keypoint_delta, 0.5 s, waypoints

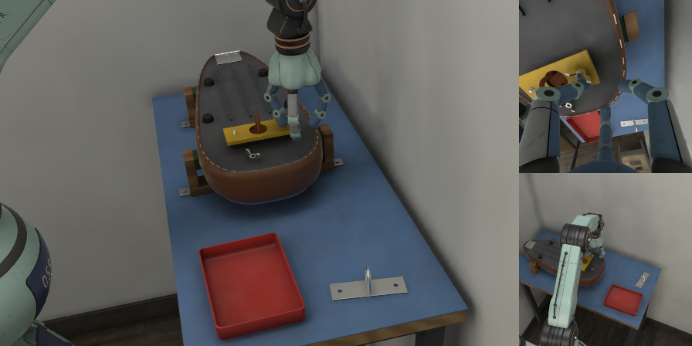R 12 613 1030, -1 100 0, 79 0 -62, 47, tips 0 -34 147, 26 15 147, -27 15 147. Base. Camera 767, -5 57 82, 100 10 0

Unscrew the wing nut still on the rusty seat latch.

R487499533507500498500499504t500504499i500500500m500500500 B500500500
